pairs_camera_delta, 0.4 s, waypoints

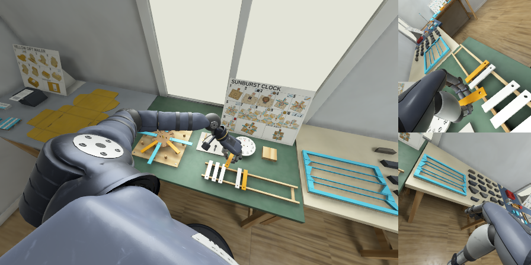R 563 401 271, 0 62 78, 63 -61 48, 96, tips 15 -12 123, 21 106 124, 4 106 125, -13 107 122, -28 104 102. L 148 126 707, 5 64 77, -90 -31 32, 14, tips 15 -32 125, 24 -60 125, 6 -61 125, -10 -42 56, -22 -41 51. Base. Head 39 52. Camera 703, 0 -62 -78

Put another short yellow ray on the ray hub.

R: position x=+0 y=+0 z=+0 rotation rx=+0.0 ry=+0.0 rz=+0.0 thumb thumb_x=+0 thumb_y=+0 thumb_z=+0 index index_x=+0 index_y=+0 index_z=+0 middle middle_x=+0 middle_y=+0 middle_z=+0 ring ring_x=+0 ring_y=+0 ring_z=+0 little little_x=+0 little_y=+0 little_z=+0 | L: position x=-116 y=-72 z=+50 rotation rx=-0.1 ry=+4.9 rz=+6.2 grip=-14 thumb thumb_x=+1 thumb_y=-10 thumb_z=-3 index index_x=-1 index_y=+6 index_z=-2 middle middle_x=+0 middle_y=+5 middle_z=-2 ring ring_x=+0 ring_y=+0 ring_z=+0 little little_x=+0 little_y=+0 little_z=+0 | base forward=+0 left=+0 turn_left=+0.0
